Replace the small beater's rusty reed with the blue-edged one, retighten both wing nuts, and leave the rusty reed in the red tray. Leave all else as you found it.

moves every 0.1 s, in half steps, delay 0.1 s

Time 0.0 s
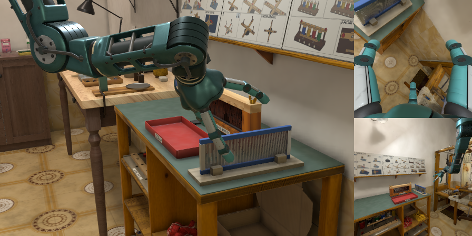C516 R524564452557576530560486421148t500416653i573542653m427542653e442521448

hold
Rt500508503i497498502m503498502
Rt500538510i483490507m517490507
Rt500571507i464479510m536479510
Rt500594490i452473508m548473508
Rt500582475i456475503m544475503
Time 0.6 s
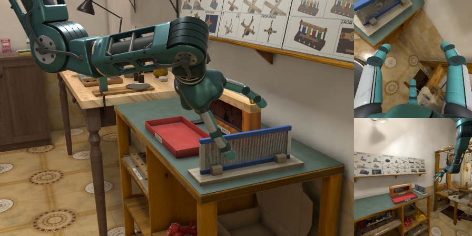C516 R524564452557576530560486421086t500465663i552530661m448530661e442521448

Rt500549477i472484499m528484499
Rt500519488i493496500m507496500
Rt500505496i499499499m501499499
Rt500493505i496498492m504498492
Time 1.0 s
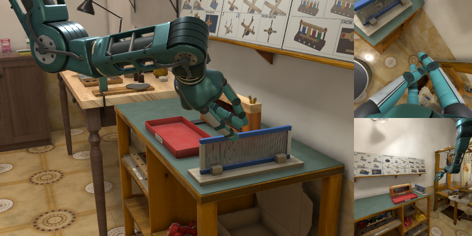C516 R524564452557576530560486421034t500529640i520512663m480512663e442521448

Rt500480511i493496473m507496473
Rt500473513i498499456m502499456
Rt500476510i504502460m496502460
Rt500482507
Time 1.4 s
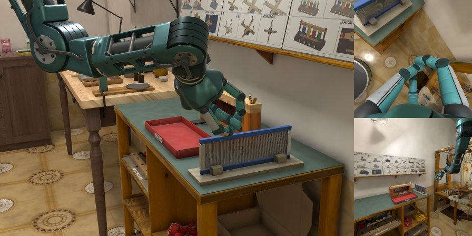C516 R524564452557576530560486421017t500517645i514508633m486508633e442521448

Rt500490503i503502492m497502492
Ri502501496m498501496
Rt500499500
R503496497495496494500
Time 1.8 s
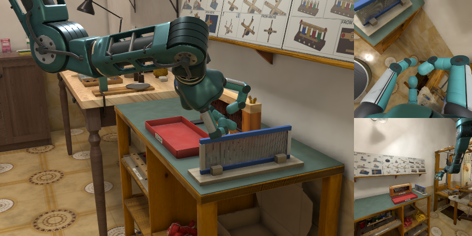C516 R524564452557576530560486421009t500500652i517510614m483510614e442521448

R509490495488488487500
R512484492481480479500
R516480491477474472500
R515478492472470469500
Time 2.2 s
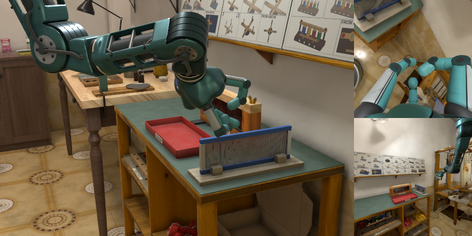C516 R527561450564571529566467433010t500500652i517510612m483510612e442521449

R515474492468466467500
R512470495465460467500
R507470496462454467500
R504470499459450470500
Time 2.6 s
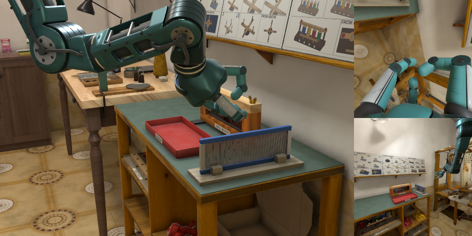C516 R530554449572562532570437466010t500500652i517510612m483510612e441521450

R499472501456448472500
R493474501454444474500
R486478502453440478500
R480480502451438482500
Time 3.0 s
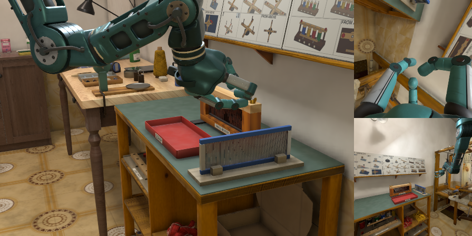C516 R529549449570560539561422511010t500500652i517510612m483510612e441522451

R476484500451436488500
R470488497449436492500
R466488493449438498500
R471486483446440498500
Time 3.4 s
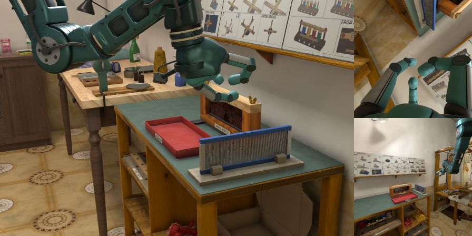C516 R522546449555571545537432563010t500500652i517510612m483510612e441522453

R486482472442440493500
R495478464437440493500
R498472459435444494500
R501466453435448497500
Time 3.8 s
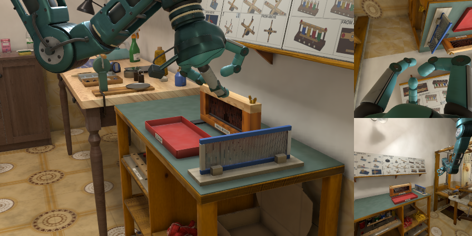C516 R519542442540587530499468595010t500500652i517510612m483510612e442522455

R501462450433452501500
R501458450433460504500
R499454452436464504500
R501452456442470507500
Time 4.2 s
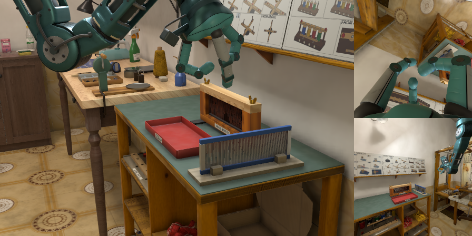C516 R519534430534594497467515593010t500500652i517510612m483510612e442522458

R499450460446476509500
R500452467452480506500
R498458474460484507500
R498472483473490506500
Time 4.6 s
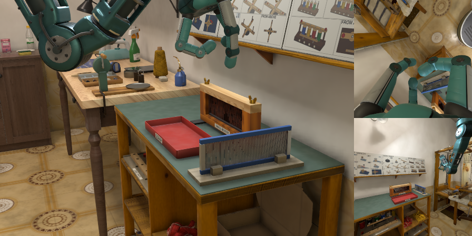C516 R519522420531588465448547572010t500500652i517510612m483510612e442522459

R499488493
R500498497497500500500
hold
hold
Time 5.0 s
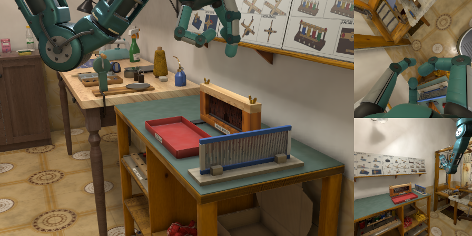C516 R519520419531587460447550568010t500500652i517510612m483510612e442522460

B500500504
B500500516
B500500532
R500500503 B500500547
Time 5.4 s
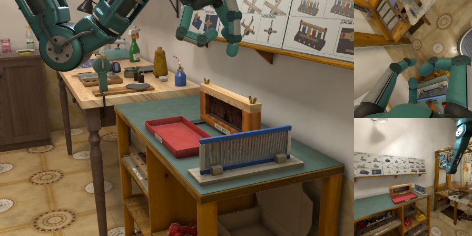C516 R521520427533587463443550565010t500500652i517510612m483510612e442522462

R500500506 B500500558
B500500566
B500500571
B500500572
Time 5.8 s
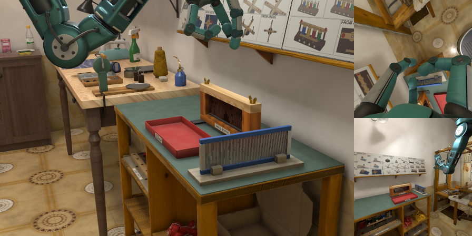C516 R524520451539587469432550554010t500500652i517510612m483510612e440522472

B500500569
B500500562
B500500553
B500500539
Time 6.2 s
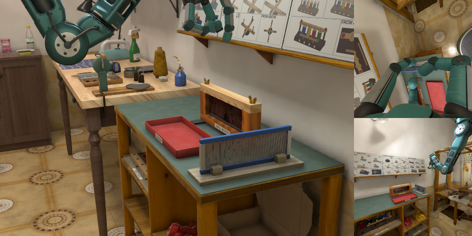C516 R523520476544587477423550540010t500500652i517510612m483510612e436522481

B500500524
R500500497 B501500510
R502500496 B509500508
B522500517
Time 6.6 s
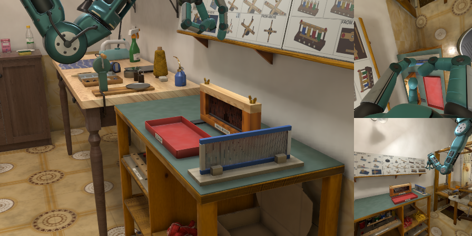C516 R522520483546587479422550537010t500500652i517510612m483510612e436522484

B537501530
B549502540
R509506516 B557502545
B560502547
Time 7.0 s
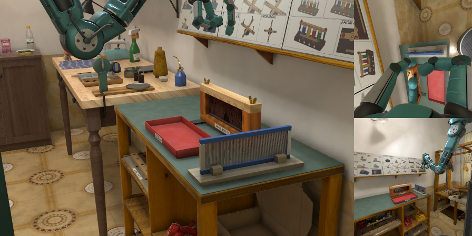C516 R532520512547587484418550528010t500500652i517510612m483510612e445522503

B559502547
R493496495 B553502544
B544502536
B532501526
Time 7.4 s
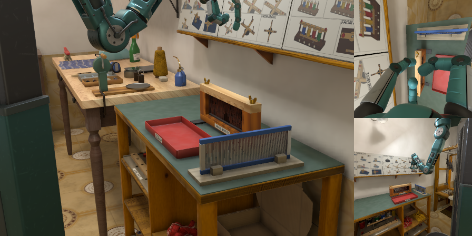C516 R539521551549587491415550516010t500500652i517510612m483510612e454522527

R497498494 B518501513
hold
R498496489
hold
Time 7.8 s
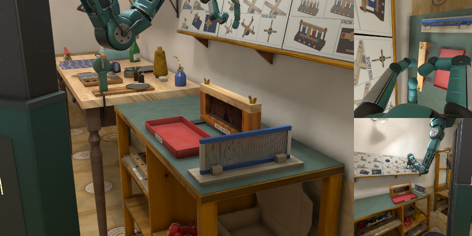C516 R540521555549587491415550515010t500500652i517510612m483510612e456522532

hold
hold
hold
R517494509 B500500500
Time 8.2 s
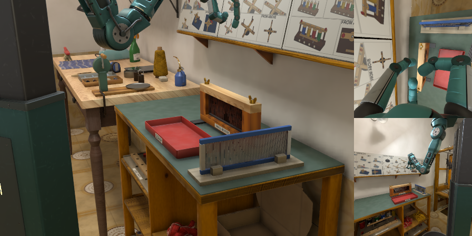C516 R540520554549587491415550515010t500500652i517510612m483510612e456522532

R531484510
R542474513
R549474518500498500500
R546478521
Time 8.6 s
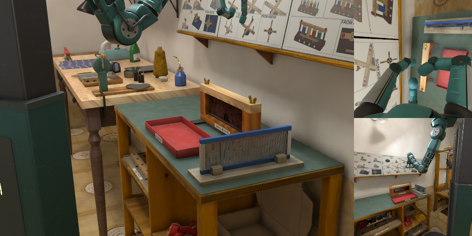C516 R548516557549587492414550514010t500500652i517510612m483510612e463518536

R533484516
R517490506
hold
R499498499
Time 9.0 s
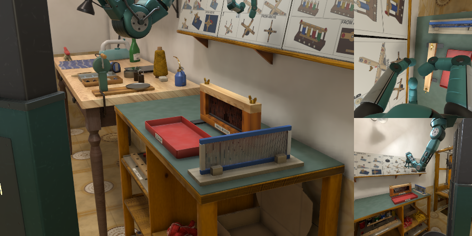C516 R553514559549587492414550514010t500500652i517510612m483510612e467515538

hold
hold
R501506501
R500516500e499516499
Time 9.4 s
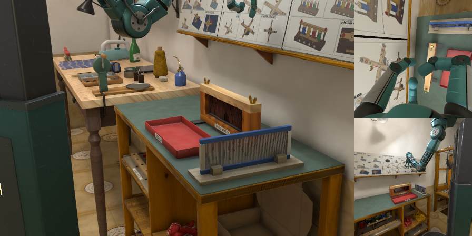C516 R553514559549587492414550514010t500500652i517510612m483510612e467515538

R499526499e500528500
R499534499e501538501
R500542500e500542500
R501552501e496546498
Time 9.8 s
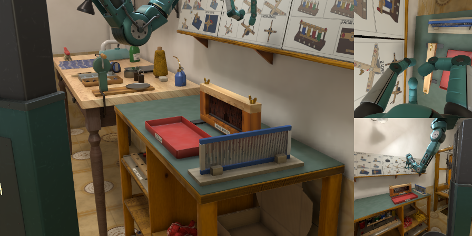C516 R553522559549587492414550514010t500500652i517510612m483510612e467523538

R501552501e494546497
R499546501e499544499
R497540500e500542500
R500540500e500542500
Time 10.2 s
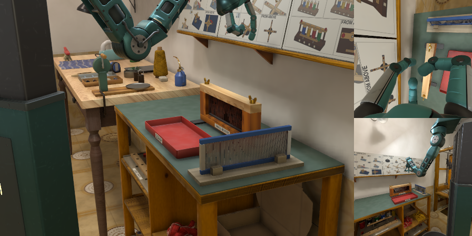C516 R553532559549587492414550514010t500500652i517510612m483510612e466533538

R500542500e500542500
R500540500e500542500
R500542500e500542500
R500542500e500542500
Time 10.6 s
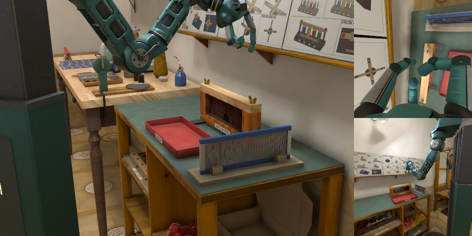C516 R553542559549587492414550514010t500500652i517510612m483510612e466542538

R500542500e500542500
R500540500e500542500
R500542500e500542500
R500542500e500542500
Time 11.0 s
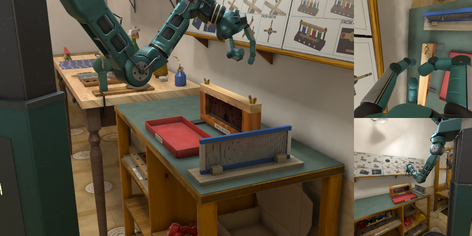C516 R553550559549587492415550514010t500500652i517510612m483510612e466551538

R500540500e500542500
R500540500e500542500
R500540500e500542500
R500540500e500542500
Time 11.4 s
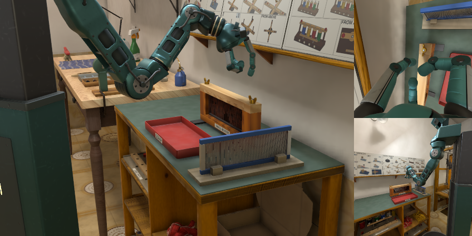C516 R553559559549587492415550514010t500500652i517510612m483510612e466560538

R500540500e500542500
R500538500e501540501
R500532500e504538502
R500522500e506530503
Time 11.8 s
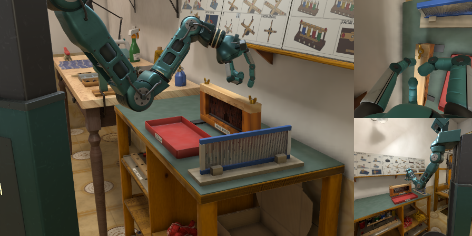C516 R553567559549587492414550514010t500500652i517510612m483510612e467568538

R500510500
hold
hold
hold
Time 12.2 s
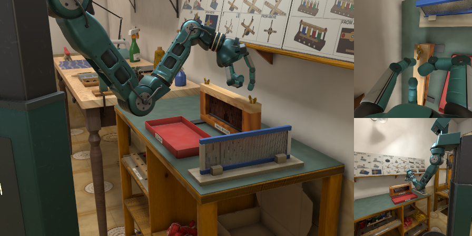C516 R553568559549587492415550514010t500500652i517510612m483510612e467570538

hold
R499502499
R495508486
R491512473
R490514466
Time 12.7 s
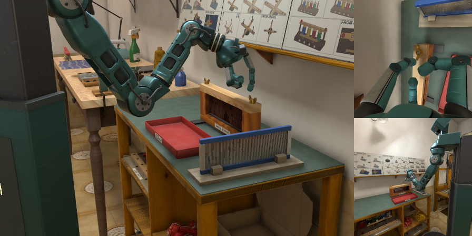C516 R552570556549587492414550514010t500500652i517510612m483510612e466572536

R489518467
R493524477
R498526489
R505518490
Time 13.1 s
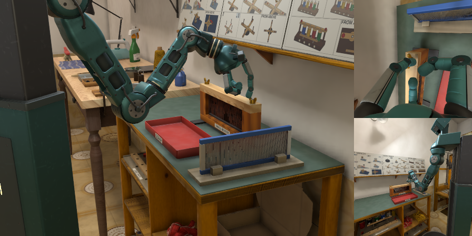C516 R550574551549587492414550514010t500500652i517510612m483510612e462574532

R510506488
R523500490
R533500497
R532500509
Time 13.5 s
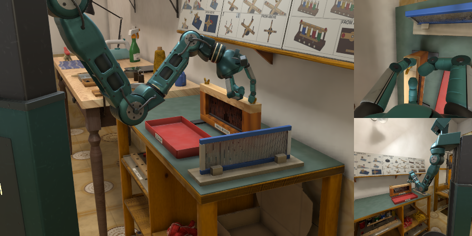C516 R554575549549587492414550514011t500501652i517510612m483510612e464574532

R527500521
R518500532t500497502
R505500538
R491500538t500497502
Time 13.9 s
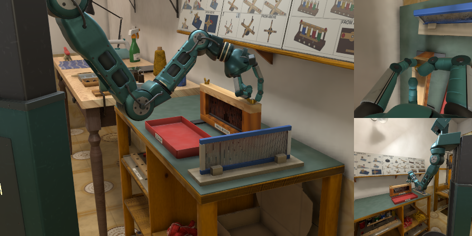C516 R558575553549587492414550514010t500501652i517510612m483510612e468571535

R480500534
R471500524
R464500511t500502499
R466502496t500504498
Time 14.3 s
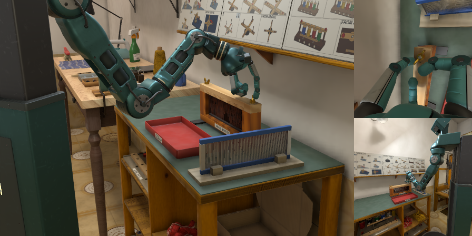C516 R554575559549587492415550514012t500496655i517510612m483510612e465572537

R471500480t500505497
R480500469t500506497
R490500463t500506497
R505500461t500505497
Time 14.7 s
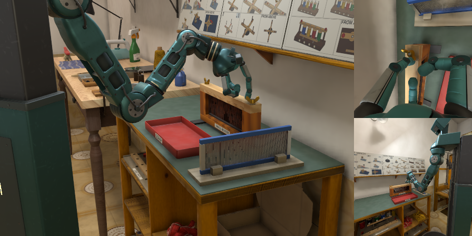C516 R549575555549587492415550514010t500501652i517510612m483510612e461574533

R517500463
R528500474
R535500487t500498501
R535500503t500496502
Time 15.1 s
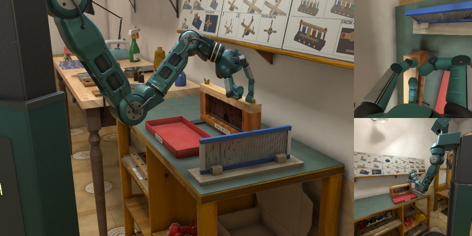C516 R553575549549587492414550514013t500505649i517510612m483510612e464574531

R529500517t500495503
R520500531t500495503
R511500539t500494503
R498498540t500495503
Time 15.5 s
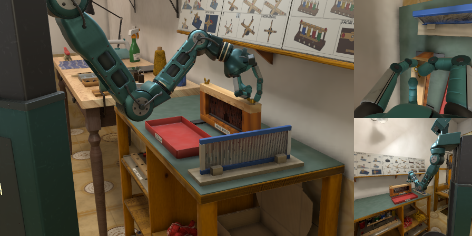C516 R558575553549587491414550514011t500502651i517510612m483510612e468571534

R486500538
R473500527
R465500515
R465500500t500503499
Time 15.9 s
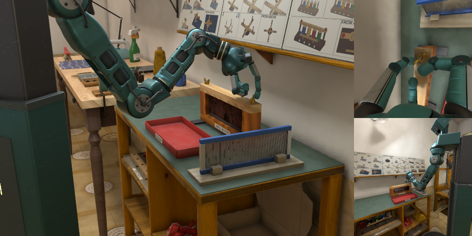C516 R555575559549587492415550514013t500495655i517510612m483510612e465572537

R468500486t500505498
R477500472t500506497
R488500463t500507497
R502498460t500506497
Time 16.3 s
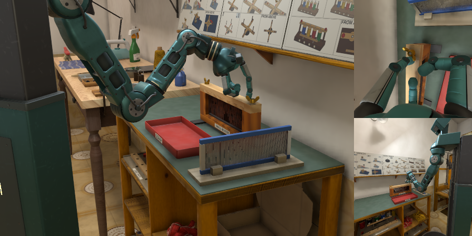C516 R549575556549587492415550514011t500498654i517510612m483510612e462574534

R513498461t500504498
R527500470
R533500480t500499500
R534500499
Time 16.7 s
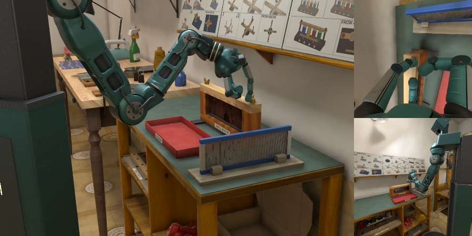C516 R552575549549587492414550514013t500505650i517510612m483510612e464574531

R531500513t500497501
R521500526t500495502
R511500533t500494503
R506500524t500494503
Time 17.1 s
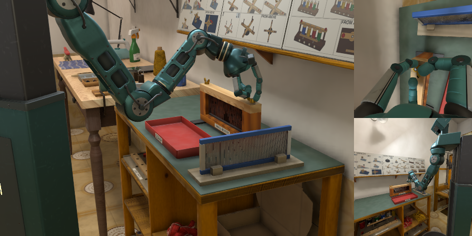C516 R558575552549587491414550514012t500503650i517510612m483510612e467571534

Rt500495503
hold
hold
R494500517
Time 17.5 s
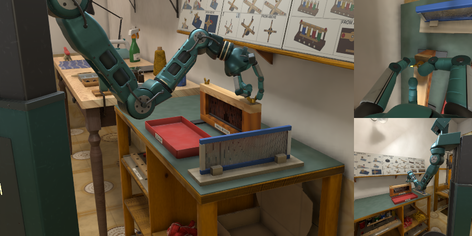C516 R558575554549587492414550514011t500498654i517510612m483510612e468571535

R489500529t500501500
R480500532
R471500521t500503499
R466500504t500504498
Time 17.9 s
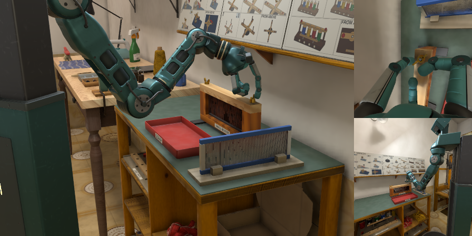C516 R555575559549587492415550514013t500496655i517510612m483510612e466571537

R466498490t500505497
R474498475t500506497
R483500467t500507496
R498500462
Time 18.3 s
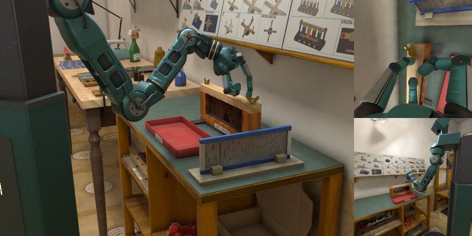C516 R549575557549587492415550514011t500498654i517510612m483510612e462574534

R510500461
R521500467
R531498477
R534500493t500497501
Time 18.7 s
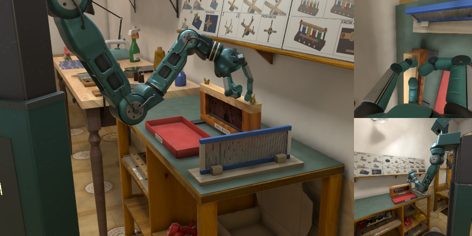C516 R553574549549587492414550514013t500505650i517510612m483510612e464574532

R534500507t500496502
R526500522t500495503
R518500532
R505500538t500495503
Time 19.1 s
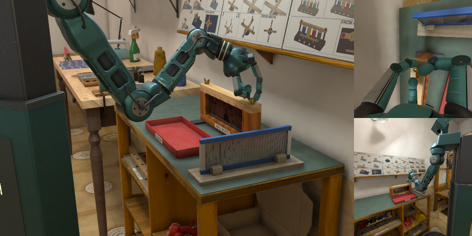C516 R558574552549587491414550514011t500502651i517510612m483510612e468571534

R493500539t500495503
R480500534
R472500526
R467500511t500502499
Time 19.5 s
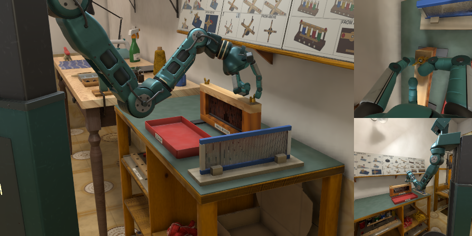C516 R556574558549587492415550514013t500496655i517510612m483510612e466571537

R466500496t500504498
R471500480t500505497
R479498471t500506497
R490498463t500507497
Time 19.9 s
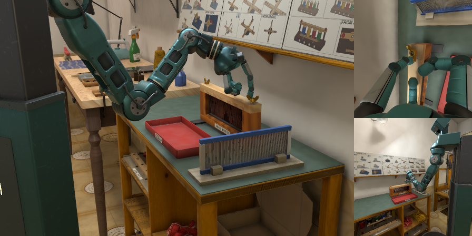C516 R550574557549587492415550514012t500496654i517510612m483510612e462574535

R503500459t500506497
R517500463
R528500472
R535500487t500498501
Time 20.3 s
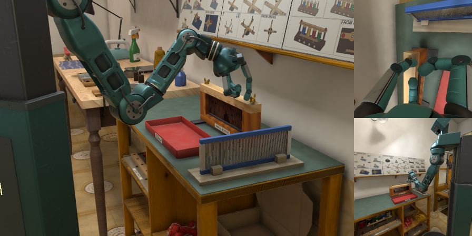C516 R551574550549587492414550514013t500505650i517510612m483510612e463574532

R535500503
R529500517t500495503
R520500528
R508500536
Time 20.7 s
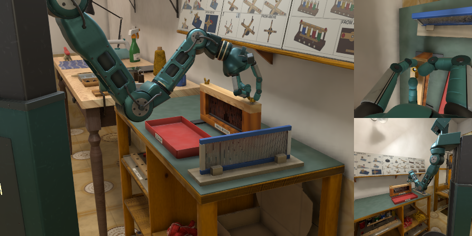C516 R558574551549587492414550514011t500501652i517510612m483510612e468571534

R497498538
R484500533
R475500523
R470500509
